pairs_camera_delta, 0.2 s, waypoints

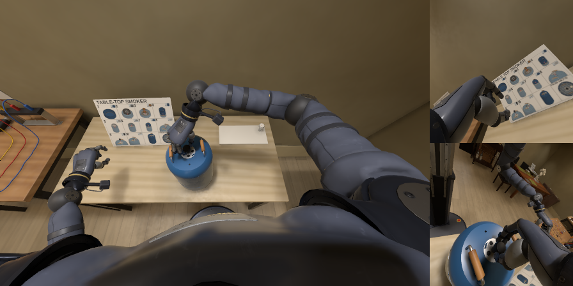R -110 21 558, 1 51 86, -68 63 -37, 20, tips 13 27 124, 23 62 125, 6 63 124, -10 42 56, -22 41 52. L -471 52 619, -10 -8 99, 14 98 10, 17, tips 16 -25 124, 15 -69 125, 7 -44 74, -10 -40 65, -21 -40 59. Base. Head -10 60. Camera 823, 0 -50 -87

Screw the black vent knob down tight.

R: position x=-1 y=+1 z=+4 rotation rx=+0.1 ry=+7.5 rz=+13.6 grip=-15 thumb thumb_x=+6 thumb_y=+34 thumb_z=-14 index index_x=-3 index_y=-17 index_z=-7 middle middle_x=+0 middle_y=-15 middle_z=-7 ring ring_x=+0 ring_y=+1 ring_z=-1 little little_x=+0 little_y=+1 little_z=+0 | L: position x=-1 y=+0 z=+1 rotation rx=+0.0 ry=+0.0 rz=+0.0 grip=-1 thumb thumb_x=+0 thumb_y=+1 thumb_z=+0 index index_x=+0 index_y=+0 index_z=+0 middle middle_x=+0 middle_y=+0 middle_z=+0 ring ring_x=+0 ring_y=+0 ring_z=+0 little little_x=+0 little_y=+0 little_z=+0 | base forward=+0 left=+0 turn_left=+0.0 | head pan=+0.1 tilt=-0.1
